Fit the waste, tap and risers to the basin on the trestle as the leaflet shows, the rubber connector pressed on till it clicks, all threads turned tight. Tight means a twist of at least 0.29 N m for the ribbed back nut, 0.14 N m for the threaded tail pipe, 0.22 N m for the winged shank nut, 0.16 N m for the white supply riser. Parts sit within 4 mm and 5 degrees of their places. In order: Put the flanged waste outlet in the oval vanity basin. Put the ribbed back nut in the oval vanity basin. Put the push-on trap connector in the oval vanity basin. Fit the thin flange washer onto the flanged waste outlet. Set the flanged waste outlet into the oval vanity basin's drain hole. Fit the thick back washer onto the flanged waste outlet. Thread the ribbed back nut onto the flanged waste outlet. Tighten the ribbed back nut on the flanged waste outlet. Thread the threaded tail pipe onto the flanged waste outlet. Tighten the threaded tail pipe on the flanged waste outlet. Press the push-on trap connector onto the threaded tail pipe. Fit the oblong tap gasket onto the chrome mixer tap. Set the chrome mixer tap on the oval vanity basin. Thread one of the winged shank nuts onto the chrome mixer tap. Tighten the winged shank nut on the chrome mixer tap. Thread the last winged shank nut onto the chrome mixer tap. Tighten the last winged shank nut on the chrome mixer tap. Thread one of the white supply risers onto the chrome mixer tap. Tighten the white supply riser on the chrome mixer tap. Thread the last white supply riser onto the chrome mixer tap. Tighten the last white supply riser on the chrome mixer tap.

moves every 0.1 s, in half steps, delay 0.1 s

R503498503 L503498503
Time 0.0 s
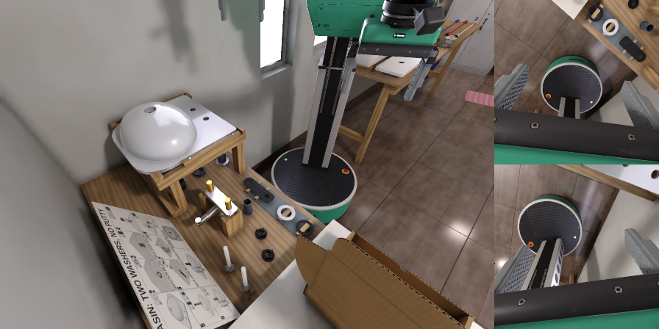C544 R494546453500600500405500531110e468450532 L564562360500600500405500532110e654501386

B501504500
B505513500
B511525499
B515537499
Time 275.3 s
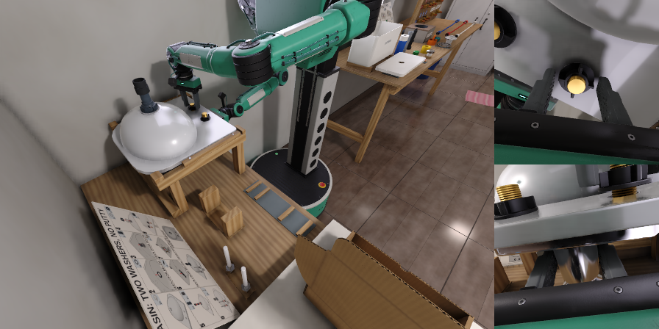C544 R439643457430486429429500570044e537642568 L434629470500600500410500544050e503562409

L503498500500398500500e500506500
L504498501500436500500
hold
hold
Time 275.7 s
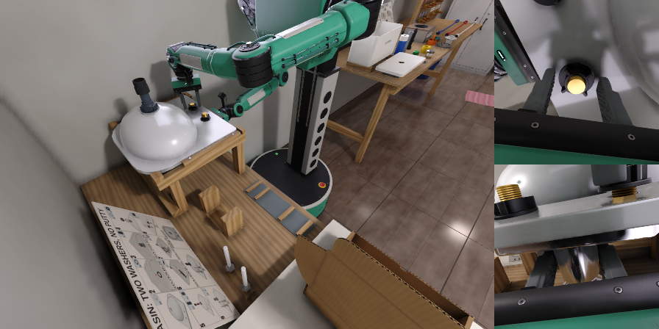C544 R439643457431486429429500570044e537643568 L435629470501600500403500474050e503563409

hold
L501498501499500501470
hold
L503498500
hold
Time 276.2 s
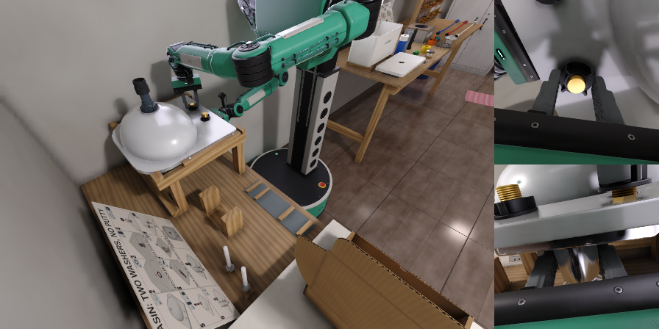C544 R439643457431486429429500570044e537643568 L434629471500600499403500474027e503563409

hold
hold
L503498500500526500500
L503498500500572500500
L503500500500600500500e500494500
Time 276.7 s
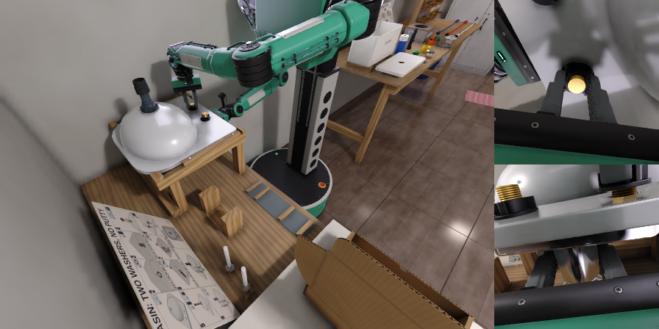C544 R439643457431486429429500570044e537643568 L434629471500600500402500482026e503563409

L503500500500608500500
L503500500500610500500e501494499
L503500500500612500500
L503500500500612500500e497488500
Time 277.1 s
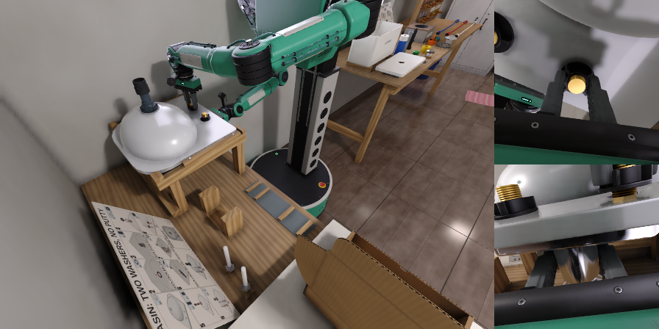C544 R439643457431486429429500570044e537642568 L435630471500600499413500550026e503562409

L503500500501612499500
L503500500500610500500
L503500500500610500500e499494501
L503500500500612500500
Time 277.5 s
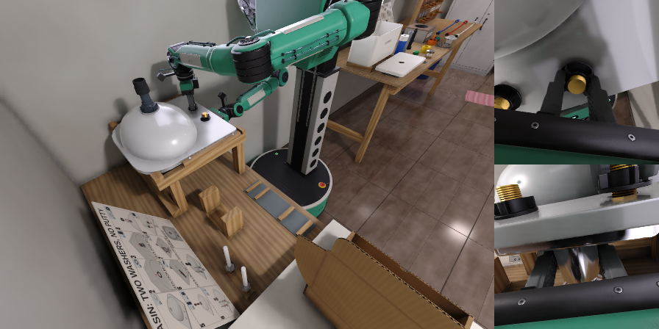C544 R439643457431486429429500570044e537643568 L435630470500600500492500600026e502560408

L503500500500610500500
L503500500500610500500e499496501
L503500500500610500500
L501500501500612500500
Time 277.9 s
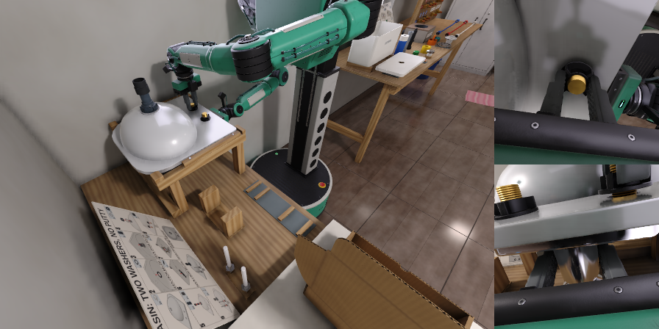C544 R439643457431486429429500570044e537643568 L435630470500600500570500571026e502559409

L503500500500612500500e499496501
L504500501500610500500
L504500501500610500500e499496501
L504500501500612500500
